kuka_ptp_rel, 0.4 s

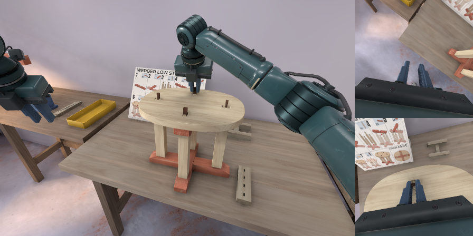R joints 93 20 -66 62 54 -100 60, 659 -203 306, 43 -22 -88, -47 -88 0, 10. L joints 104 45 -85 86 87 -89 -146, 575 244 292, 35 -3 -94, -13 -99 -2, 24. Torso joints 312. Base. Camera 117 -20 523, 84 -19 -51, -22 -98 0

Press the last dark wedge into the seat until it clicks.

R: PTP_REL {A1 -1.28, A2 0.44, A3 -0.09, A4 0.82, A5 -0.41, A6 0.71, A7 0.50}
R: GRIP(0.2)
L: PTP_REL {A1 -0.06, A2 -0.24, A3 -0.05, A4 -0.38, A5 -0.01, A6 0.01, A7 -0.15}
